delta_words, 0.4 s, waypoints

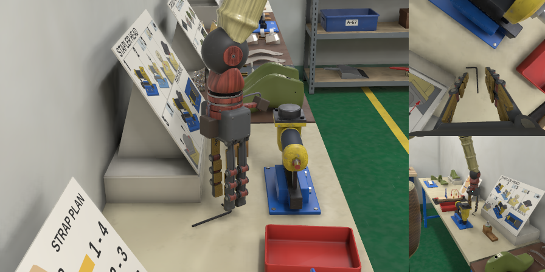R 25 505 922, -1 100 -1, 56 0 -83, 44. Base. Camera 1355, -1 39 92, 100 3 0

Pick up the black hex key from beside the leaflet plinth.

R down 21 away 1 tipaway 0 close 32 B500500500
